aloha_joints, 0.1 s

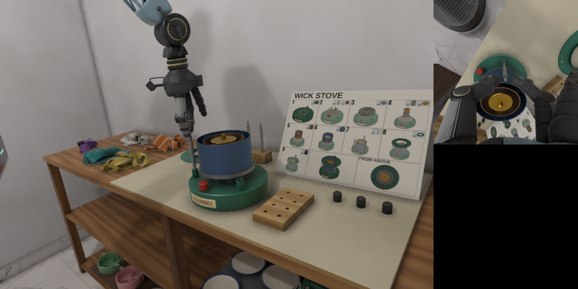R joints -21 27 -14 115 14 37 -54, 644 103 234, 4 4 -100, 63 78 6, 22, tips 0 -24 175, 30 124 158, 0 22 178, -30 123 158. Torso joints 598. Camera 294 -674 419, 47 83 -28, 85 -52 -12
[-0.361, 0.472, -0.247, 2.013, 0.248, 0.639, -0.944, 0.15, 0.000, -0.024, 0.175, 0.030, 0.124, 0.158, 0.000, 0.022, 0.178, -0.030, 0.123, 0.158, 0.598]

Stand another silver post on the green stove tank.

[-0.351, 0.474, -0.232, 1.924, 0.215, 0.737, -0.986, 0.15, 0.000, -0.024, 0.176, 0.030, 0.124, 0.158, 0.000, 0.022, 0.178, -0.030, 0.124, 0.157, 0.597]
